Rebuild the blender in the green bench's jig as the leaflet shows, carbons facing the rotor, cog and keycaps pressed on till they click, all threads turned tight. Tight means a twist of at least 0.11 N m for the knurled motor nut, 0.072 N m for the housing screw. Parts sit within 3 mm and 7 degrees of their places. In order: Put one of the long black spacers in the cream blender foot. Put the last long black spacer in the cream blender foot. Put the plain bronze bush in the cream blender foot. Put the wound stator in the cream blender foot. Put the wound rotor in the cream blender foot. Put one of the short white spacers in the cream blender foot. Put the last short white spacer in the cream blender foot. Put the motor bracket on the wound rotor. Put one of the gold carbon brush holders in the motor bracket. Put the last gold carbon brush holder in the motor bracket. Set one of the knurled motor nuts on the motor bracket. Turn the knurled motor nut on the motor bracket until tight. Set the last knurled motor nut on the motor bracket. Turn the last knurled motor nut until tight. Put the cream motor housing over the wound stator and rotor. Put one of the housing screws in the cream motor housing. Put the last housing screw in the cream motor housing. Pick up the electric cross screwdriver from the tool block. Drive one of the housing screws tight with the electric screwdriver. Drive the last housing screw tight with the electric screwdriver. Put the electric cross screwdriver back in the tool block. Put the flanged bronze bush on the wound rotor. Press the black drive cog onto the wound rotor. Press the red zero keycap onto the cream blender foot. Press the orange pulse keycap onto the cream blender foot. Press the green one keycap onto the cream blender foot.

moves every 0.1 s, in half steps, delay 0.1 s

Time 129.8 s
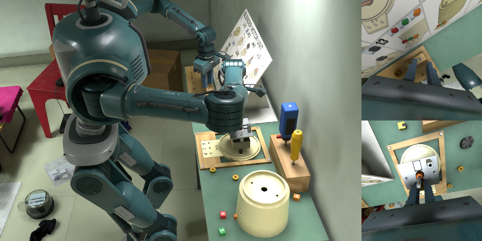C539 R525707498500600501507501400013e512634426 L509721581500600500434500425025e460651635

hold
hold
R498502499499500502510
R498502499499500502505
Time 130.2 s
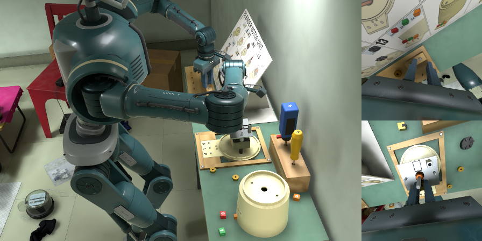C539 R525708498500600501507501400013e512634425 L509721581500600500434500425025e460651635

R500498500
R499486502
R501472503
R502452501
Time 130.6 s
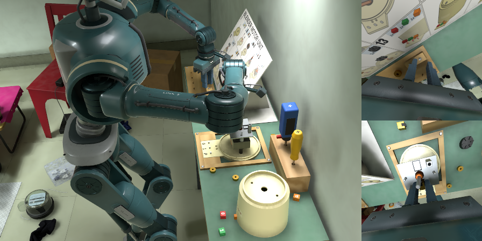C539 R525707498499600500507500400018e512634426 L509721581500600500434500425025e460651635

R504436500
R511432501499500497500e496462498
R520440504500502496521e497462505
R539464507499504493500
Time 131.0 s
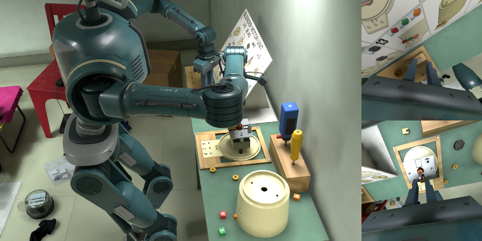C539 R526695498500600500507500400018e512628425 L509721581500600500434500425025e460651635

R558492510500504491500
R575524513500504487500
R586548514501506485500
R582568512499506486500
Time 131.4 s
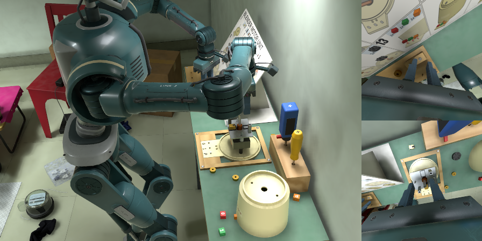C539 R537692500507600500504500400039e512626428 L509721581500600500434500425025e460651635

R573580512500504487500
R562586510499504488500
R556586509499504488500
R542574506500502491500
